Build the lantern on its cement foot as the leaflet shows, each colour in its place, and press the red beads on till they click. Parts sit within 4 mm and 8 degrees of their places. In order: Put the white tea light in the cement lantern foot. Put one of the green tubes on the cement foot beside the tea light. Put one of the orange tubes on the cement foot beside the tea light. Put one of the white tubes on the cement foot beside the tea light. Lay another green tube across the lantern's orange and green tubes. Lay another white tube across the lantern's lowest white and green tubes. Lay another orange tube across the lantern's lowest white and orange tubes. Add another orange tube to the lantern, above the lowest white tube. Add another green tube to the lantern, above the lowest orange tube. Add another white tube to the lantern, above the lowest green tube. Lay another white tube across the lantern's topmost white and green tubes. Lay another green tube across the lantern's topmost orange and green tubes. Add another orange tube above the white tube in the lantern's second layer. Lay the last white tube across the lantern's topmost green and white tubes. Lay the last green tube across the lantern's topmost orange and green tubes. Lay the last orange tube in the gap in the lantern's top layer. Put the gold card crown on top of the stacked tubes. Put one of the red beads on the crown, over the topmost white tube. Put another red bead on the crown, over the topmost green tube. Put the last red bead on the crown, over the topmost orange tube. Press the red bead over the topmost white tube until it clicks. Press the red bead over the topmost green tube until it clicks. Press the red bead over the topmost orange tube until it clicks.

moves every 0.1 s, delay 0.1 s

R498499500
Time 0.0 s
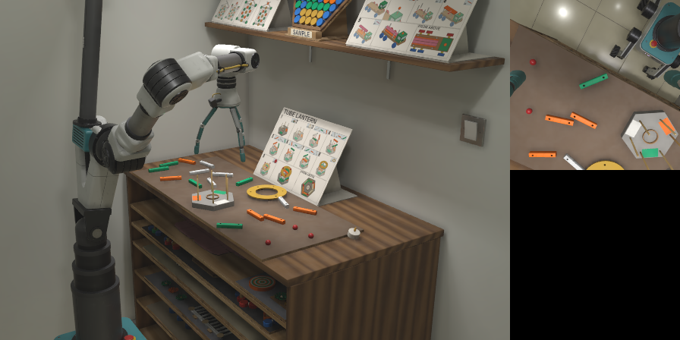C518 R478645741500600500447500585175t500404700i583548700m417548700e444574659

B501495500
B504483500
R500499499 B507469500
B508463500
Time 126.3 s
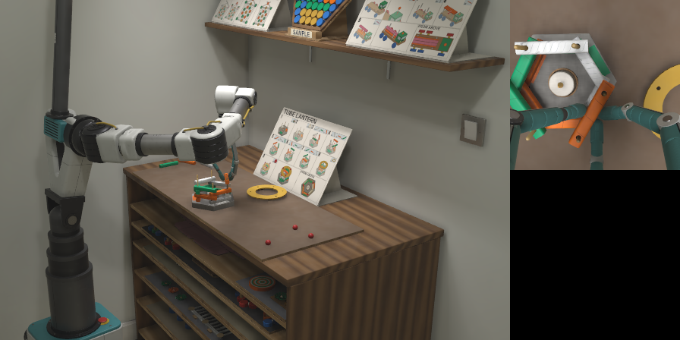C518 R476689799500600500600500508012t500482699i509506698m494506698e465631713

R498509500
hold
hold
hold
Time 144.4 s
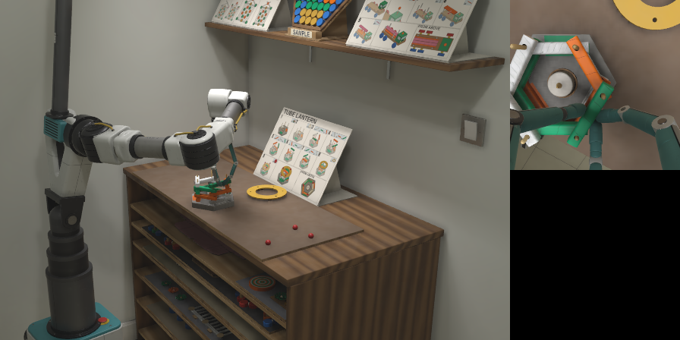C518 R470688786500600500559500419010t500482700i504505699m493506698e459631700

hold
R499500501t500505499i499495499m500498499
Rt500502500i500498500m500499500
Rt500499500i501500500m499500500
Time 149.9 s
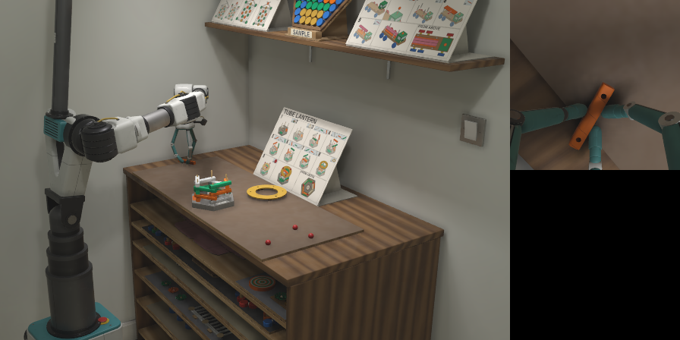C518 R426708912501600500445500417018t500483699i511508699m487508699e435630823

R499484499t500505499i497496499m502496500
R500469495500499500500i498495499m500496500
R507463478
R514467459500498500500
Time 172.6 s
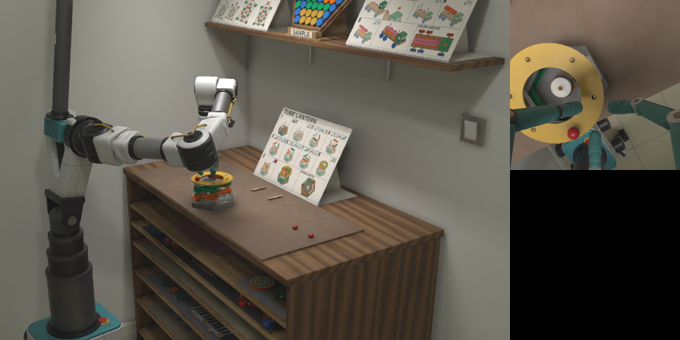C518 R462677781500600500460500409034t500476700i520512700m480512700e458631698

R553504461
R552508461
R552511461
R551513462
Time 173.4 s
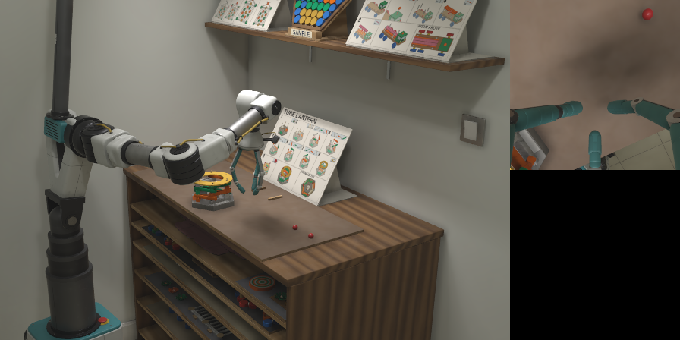C518 R498684755499600500460500409034t500476700i520512700m480512700e449637685

R551515462
R552515462e505498504
R551515462e508497508
R551514463e510496512
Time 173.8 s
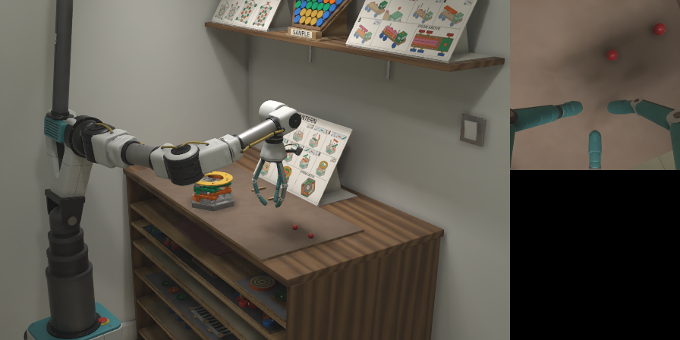C518 R516690742499600500460500409034t500476700i520512700m480512700e449637686

R551514462
R551515462
R549517464
R539522471
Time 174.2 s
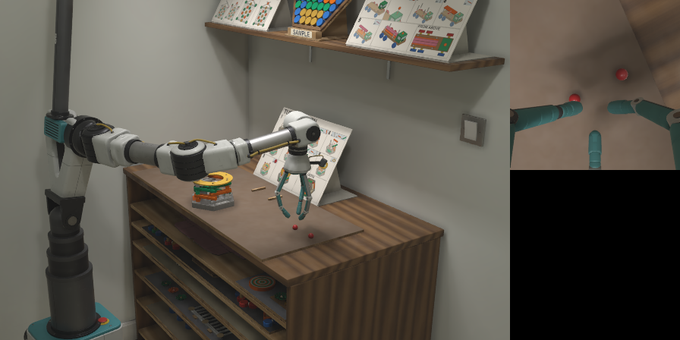C518 R534695729499600501460500409034t500476700i520512700m480512700e453636690

R527525480
R513519489
R505510496
R500502500
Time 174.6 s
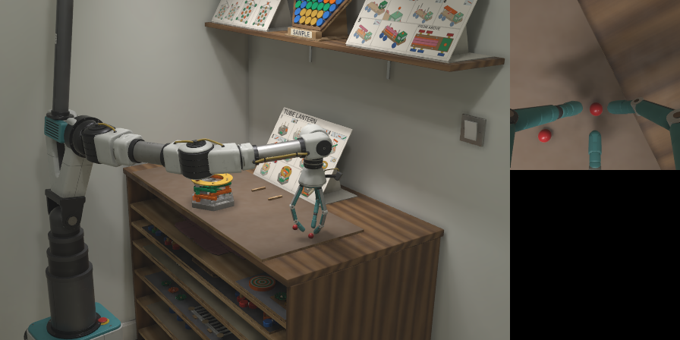C518 R544703722499600500460500409034t500476700i520512700m480512700e457637696

hold
hold
hold
hold
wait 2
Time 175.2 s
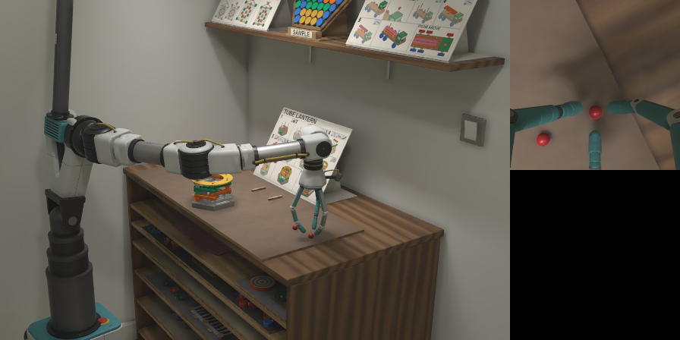C518 R544704722500600500460500409034t500476700i520512700m480512700e457637696

R497497501
hold
hold
R498498500
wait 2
R498506500t500505500i495497500m505497500
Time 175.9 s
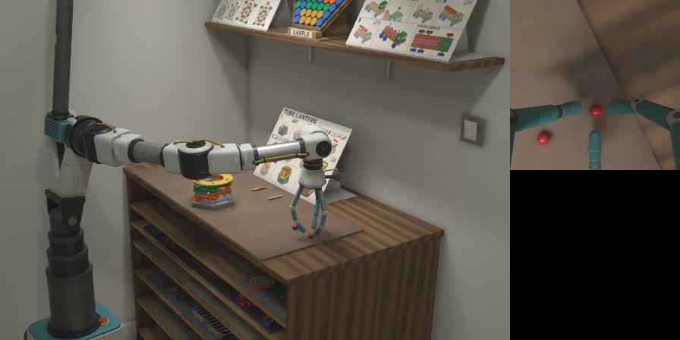C518 R544703722500600500459500409034t500476700i520512700m480512700e457637696

R498512500
R498514499t500505500i495497500m505497500
R498510499t500505500i495497500m505497500
R498505499t500505500i495497500m505497500
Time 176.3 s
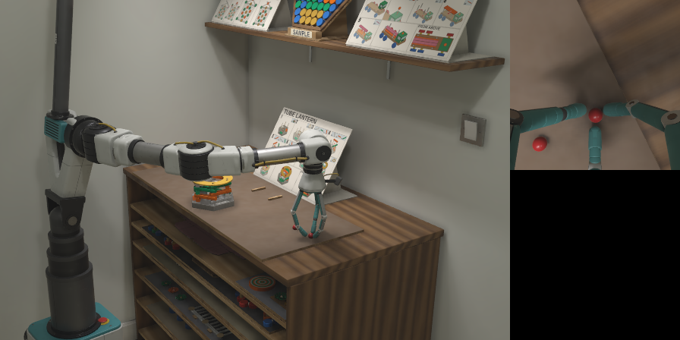C518 R544707722500600500459500409022t500482700i515509700m485509700e457638696

R498501500t500505500i495497500m505497500
Rt500501500i499499500m505497500
Rt500504499i495497498m505497498
Rt500504498i494496497m506497497
R499497501
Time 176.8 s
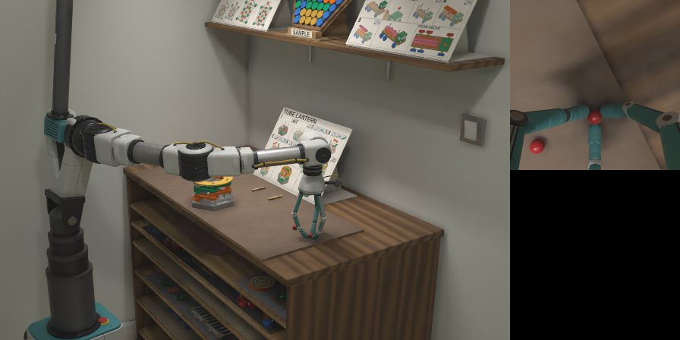C518 R544708722500600500459500409014t500486700i512507700m489506700e457639696

R498484501i495497498
R494469505
R482462517
R468465530
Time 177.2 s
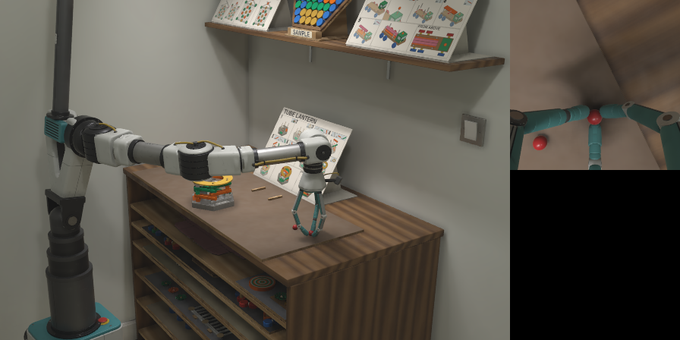C518 R544704722500600500460500409014t500486699i511506699m489506699e457638696

R458472541
R453477546
R451479549
R450480549
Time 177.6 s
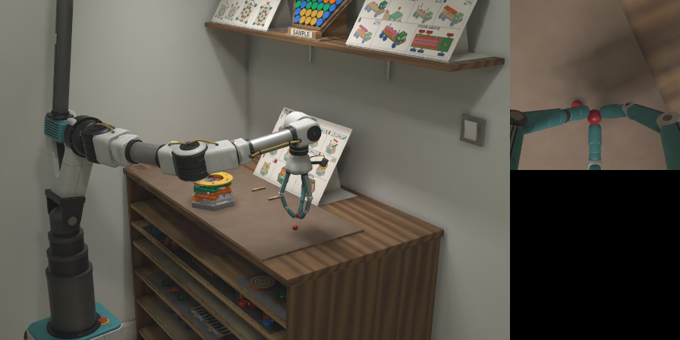C518 R532694734501600500460500409014t500486699i511506699m489506699e454637691

R450480550
R450481549e502495502
R451481549
R450480549
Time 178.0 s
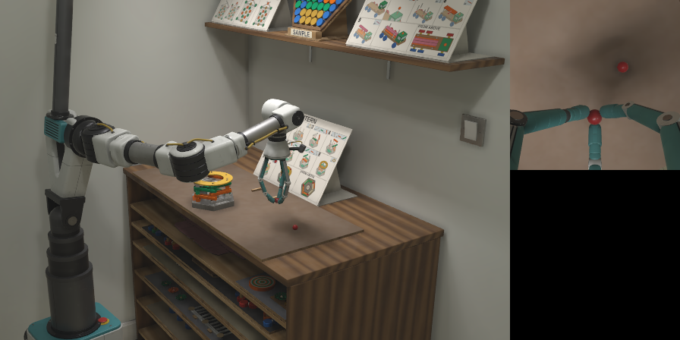C518 R516688750501600500459500409014t500486699i511506699m489506699e453636690

R450481549
R450481549
R451482549e512492518
R451482549e513490521
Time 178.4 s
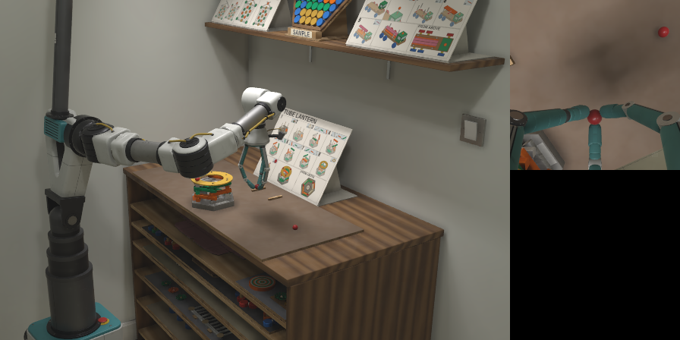C518 R499682767501600500459500409014t500486699i511506699m489506699e455634694

R450485550
R451490548
R458500541
R467509531
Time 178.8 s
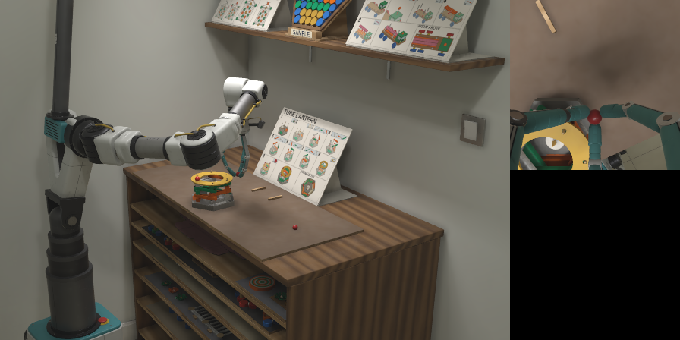C518 R483677784501600500460500409014t500486699i511506699m489506699e460631702

R480511518
hold
hold
hold
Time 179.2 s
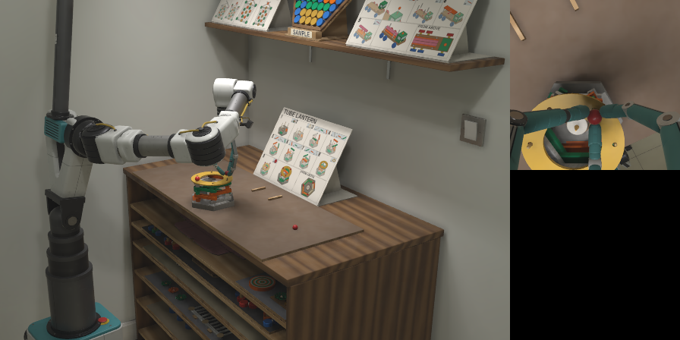C518 R475680792501600500459500409014t500486699i511506699m489506699e463630707

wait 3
R499499500
hold
hold
R499500500
R499502500
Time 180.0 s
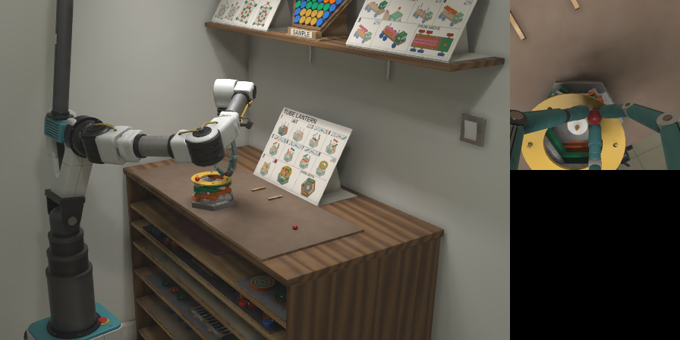C518 R475680792500600500460500409014t500486699i511506699m489506699e463631707

R499504500i494498498m505497498
R499506500
R499506500
R499506500
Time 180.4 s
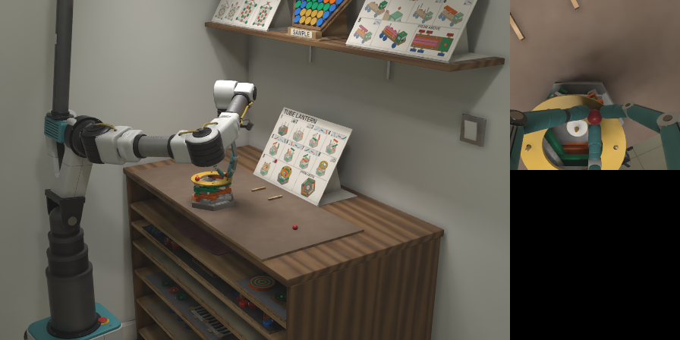C518 R475682792500600500460500409014t500486699i511507699m489506699e463631707

R499504500
R498502500
hold
hold
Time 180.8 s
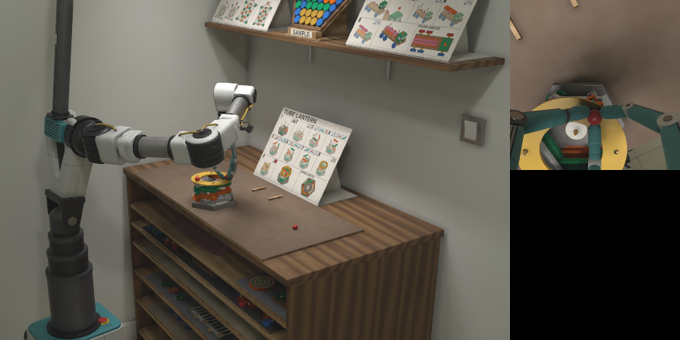C518 R475684792500600500460500409014t500486699i511507699m489506699e463632706

hold
R499499500t500502499i498498499m503499499
R499500500t500499500i500500501m500500501
Ri501501500m499500500
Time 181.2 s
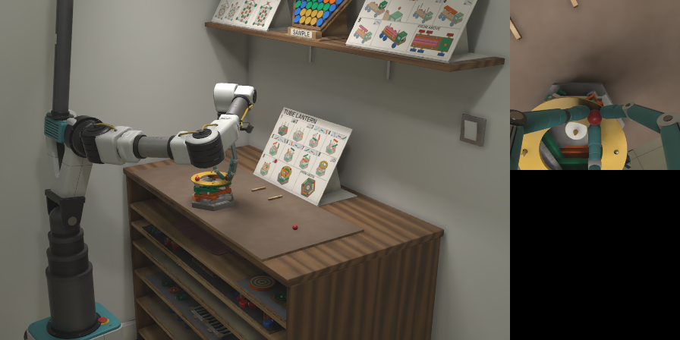C518 R475684792500600500460500409014t500486699i511507699m488506699e462632706

Rt500498500i501501500m499501500
Rt500498500i502501499m498501499
R499497500t500497500i503502500m497502500
R500486499t500493500i507504500m493504500
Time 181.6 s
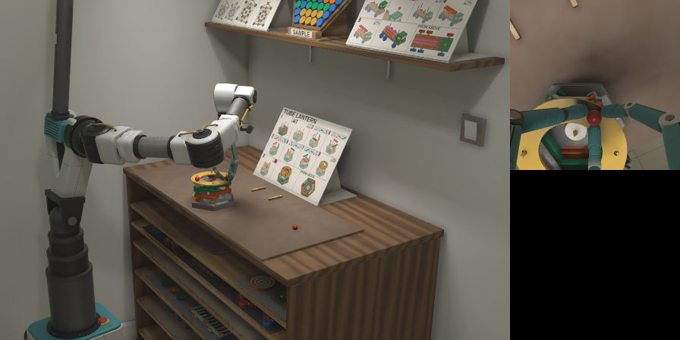C518 R475684792500600500460500409019t500483699i513508699m486507699e462632706

R504475496m494504500
R516475484i504502500
R530483470e491498483
R540497460i501500500e487503475
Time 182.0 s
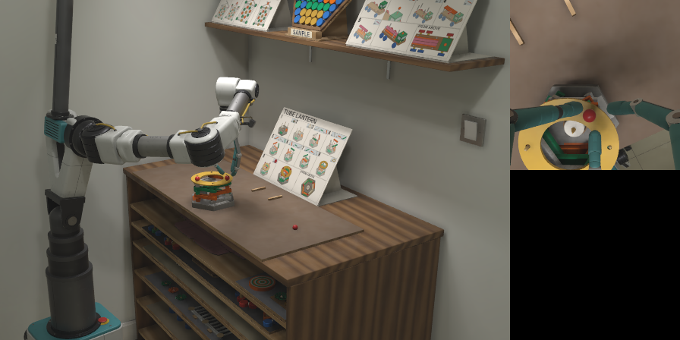C518 R478678789500600500460500409033t500477699i519512699m480512699e462631706

R544506457
R545513457
R544517457
R544519457
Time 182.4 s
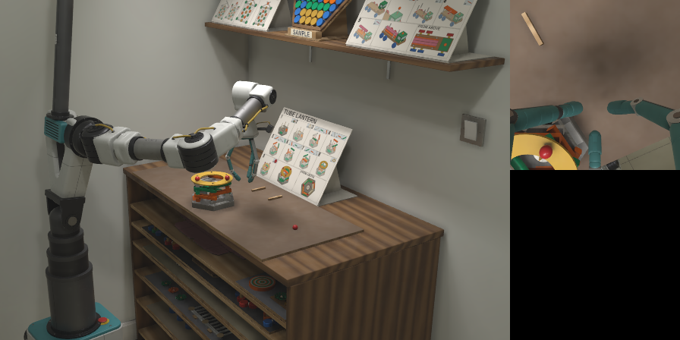C518 R494680775500600500460500409034t500477699i520512700m480512699e458632698

R543519458
R544519458
R544519458
R544519458
